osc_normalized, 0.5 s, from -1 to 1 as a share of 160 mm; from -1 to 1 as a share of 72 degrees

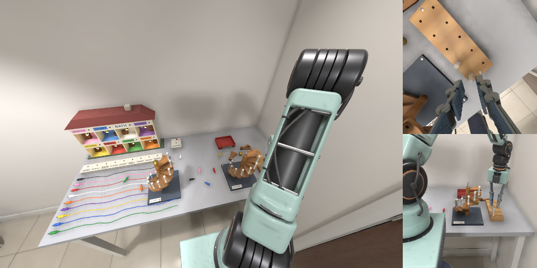R 359 -340 111, 0 1 -100, -45 -89 -1, 24. Base. Camera 2 118 729, 73 -15 -67, -21 -98 0

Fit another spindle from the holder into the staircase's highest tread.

[-0.006, -0.003, -0.093, -0.002, -0.001, 0.004, 0.65, 0.000, 0.000, 0.000]
